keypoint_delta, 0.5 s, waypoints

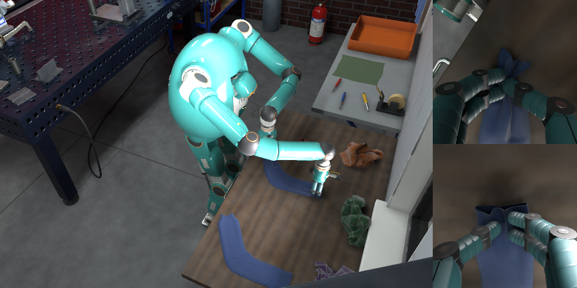R 376 1273 1000, 1 100 0, -42 0 -91, 7, tips 0 -13 145, 12 12 146, -12 11 146. L 181 1282 1248, 0 100 0, 99 0 17, 0, tips 0 6 142, 12 -7 145, -12 -6 144. Base. Camera 2078, -3 70 71, 100 4 0

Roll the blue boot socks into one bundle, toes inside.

R498492500507500516493500484t500491500i500510500m500510500 L500500499500500502500501502t500485492i500514494m500513494
